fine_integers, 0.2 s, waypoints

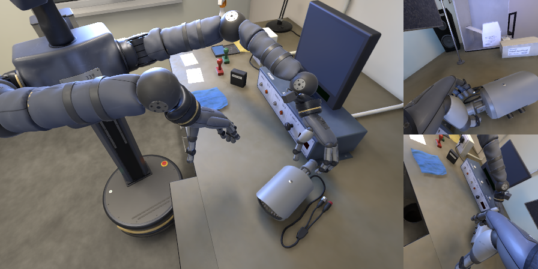R 543 206 193, 19 -7 -98, -17 98 -10, 96, tips 15 -12 123, 21 106 124, 4 106 125, -13 107 122, -28 104 102. L 677 451 82, 19 -42 -89, -98 -15 -13, 52, tips 15 -14 124, 21 -80 125, 4 -80 125, -12 -81 122, -27 -83 109. Camera 831 40 607, -59 31 -74, 52 85 -6
54284,20592,19273,-2688,29428,-1313,9600,1497,-1205,12306,2111,10566,12423,395,10633,12532,-1254,10669,12163,-2815,10436,10223,67720,45072,8216,21583,-19029,6345,5174,1527,-1357,12404,2098,-8039,12520,409,-8022,12482,-1244,-8089,12163,-2733,-8265,10934

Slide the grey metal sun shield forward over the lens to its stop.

53090,21904,19151,-2186,29487,-1369,9600,1492,-1200,12307,2113,10562,12425,393,10631,12533,-1256,10666,12164,-2816,10434,10224,68436,44512,6521,21603,-19021,6364,5205,1465,-1290,12378,2095,-8057,12522,409,-8031,12486,-1247,-8070,12161,-2734,-8269,10932
